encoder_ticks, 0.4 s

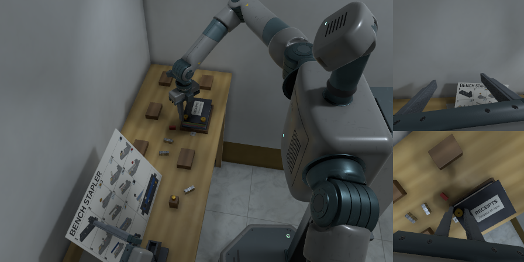R joints 83 74 -118 112 -106 59 -86, 447 -477 73, 0 0 -100, -78 -62 0, 31. L joints 17 48 -4 128 -123 54 33, 641 280 386, 82 -49 -30, -35 -83 43, 128. Torso joints 829. Base. Camera 369 611 1203, 2 -66 -75, -100 -2 -1
2997,2894,708,3317,842,2720,1065,31,2244,2594,2003,3505,643,2658,2428,128,829,0,0,2048

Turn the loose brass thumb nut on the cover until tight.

3019,2891,682,3315,849,2714,917,12,2246,2595,2003,3505,644,2659,2429,128,828,0,0,2048
